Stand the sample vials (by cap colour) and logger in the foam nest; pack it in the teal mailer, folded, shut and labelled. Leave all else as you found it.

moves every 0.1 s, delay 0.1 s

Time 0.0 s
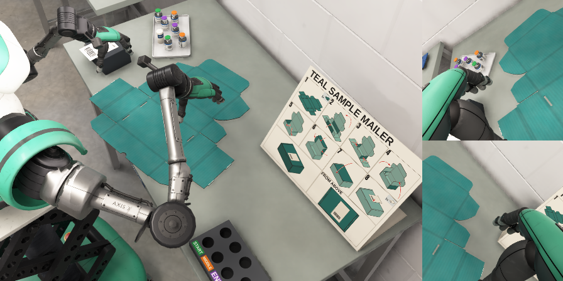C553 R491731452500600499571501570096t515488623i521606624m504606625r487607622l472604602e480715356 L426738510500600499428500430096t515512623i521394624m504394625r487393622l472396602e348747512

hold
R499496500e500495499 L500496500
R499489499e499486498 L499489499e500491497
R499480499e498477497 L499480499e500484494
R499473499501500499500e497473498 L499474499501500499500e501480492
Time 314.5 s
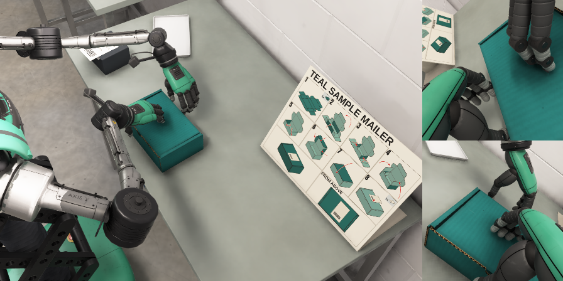C553 R448763464496598518571490570075t515501625i521592626m504591624r488593622l473594607e459707357 L475766488500600500439500579052t515487624i521420625m504420625r487419621l472417610e379718506

R505465494500497501500m500499501 L499459502500499500500t500488500i500512500m500512500r500512500l500511500
R514462483501492500500m500501500e505472472 L489460507500495499500t500489500i500511500m500510500r500511500l500510500
R523473470502487500500e498471454 L477473512500490499500t500492498i500504499m500502499r500506500l500507500
R529482462502484499500e491471444 L467486518500486498500t500501500i500502500m500502500r500501500l500501500
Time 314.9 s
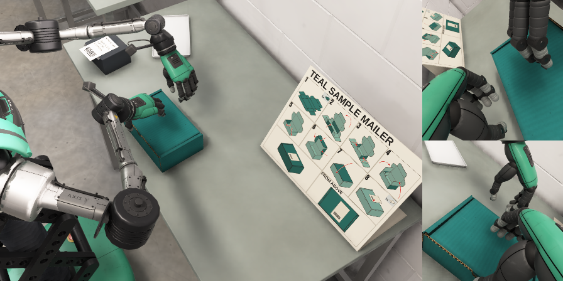C553 R451752461495598518567490574075t515501625i521592626m504591626r488593622l473594607e461700351 L474753489501600500436501577029t515476625i521431625m504432626r487431622l472428610e377715510

R532485459503482499500e485471445 L462493522500483497500t500500499r500501500l500502500
R533486459503481500500 L459498524499482498500t501486497i499508499m500505499
R534486459503482500500 L459499525499482498500t500500501i500502500m500501500
R535486460503483499500 L459498524499482498500t500498500i500503499m500502499
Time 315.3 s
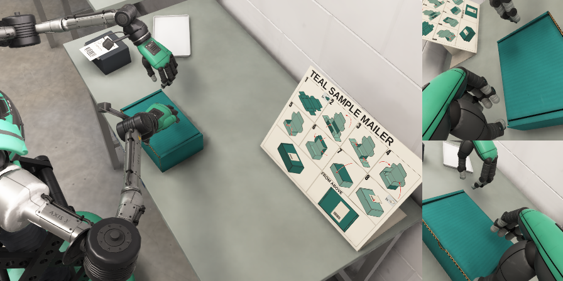C553 R463746444491598520546487588075t515501625i520592626m504592625r488593622l473594607e455689329 L458749499505600501420503560021t515470623i521435625m504434625r488433622l472431610e356717520

R532488463503484499500 L459498524499483498500t499506502i500497501m500499501
R520492477502490499500 L460498524500483498500
R507497492501496500500 L460498524500482498500
L460498525500482498500
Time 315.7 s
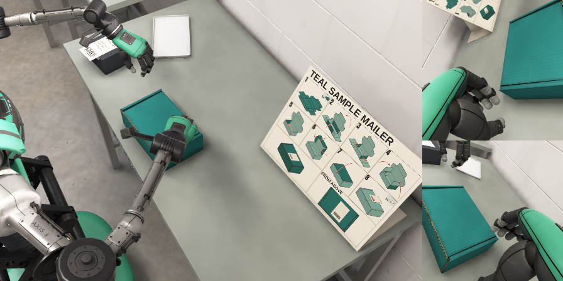C553 R475741430488597522526482595075t515501625i520592626m504592625r488593622l473594607e448684318 L441749509508600501407507537022t515472624i521435625m504435625r488434622l472431610e332714525

L460498525499482497500
L460497524499483497500
R500500499 L460497523500483498500
L461497522500483498500
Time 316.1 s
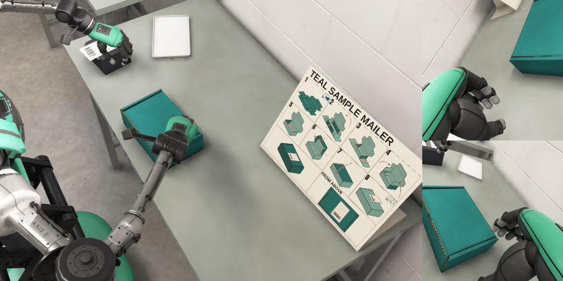C553 R475740430488597522526482595075t515501625i520592626m504592625r488593622l473594607e448684318 L424748521512599503401512510023t515472625i521434626m504434626r488434622l472431610e311696527

L462497522500483498500
L461497523499483498500
L459497525499482498500
L458497525499481498500
